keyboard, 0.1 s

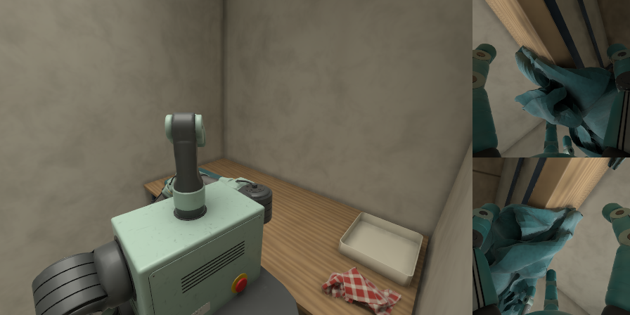R -230 706 986, 64 41 65, 29 -91 29, 137, tips 0 -76 147, 67 38 147, -66 38 147. L -76 715 837, 64 41 65, -29 91 -29, 142, tips 0 82 147, 70 -41 147, -70 -41 147. Base. Camera 1531, 1 36 93, 100 -2 0

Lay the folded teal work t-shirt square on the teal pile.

R> r1 s1 x7 thumb 0 -2 -1 index 4 2 -2 middle -4 2 -2 L> a1 r2 j1 x4 thumb 0 2 -2 index 3 -2 -3 middle -3 -2 -3
